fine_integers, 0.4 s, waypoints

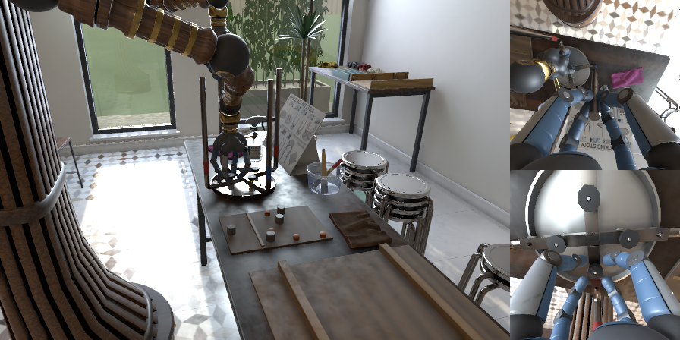R 572 139 67, -1 0 -100, -49 -87 0, 47, tips 0 -34 179, 34 0 179, 0 33 179, -34 0 179. L 571 314 423, 0 0 -100, -82 57 0, 14, tips 0 16 179, 17 0 179, 0 -17 180, -17 0 179. Base. Camera 301 -1199 685, 24 88 -40, 96 -26 1
57186,13890,6682,30398,-7875,-100,4724,0,-3358,17866,3375,-8,17888,3,3326,17852,-3403,32,17864,57078,31434,42350,14501,-27839,-48,1389,0,1626,17905,1698,35,17866,36,-1723,17977,-1673,-7,17928,0,0,0

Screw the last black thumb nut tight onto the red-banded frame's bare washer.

57207,13850,6688,30369,-7921,-106,3887,0,-2758,17866,2775,-8,17888,3,2776,17852,-2853,32,17864,57085,31423,42340,14503,-27835,-51,0,-200,385,17195,389,-82,17158,-68,132,16972,19,-38,17024,-9,-1,2
